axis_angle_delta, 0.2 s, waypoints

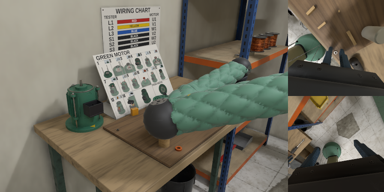R 686 -277 1133, 0 0 -100, 0 -100 0, 110. L 501 296 824, 0 0 -100, 95 -32 0, 23. Base. Camera -301 958 1296, 89 -27 -38, -29 -96 0

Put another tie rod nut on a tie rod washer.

right position: 0.0 0.0 0.0
left position: 0.0 0.0 -0.1; rotation: 0.08 0.94 -0.33 0.1; gripper: 0.0
base: 0.0 0.0 0.0
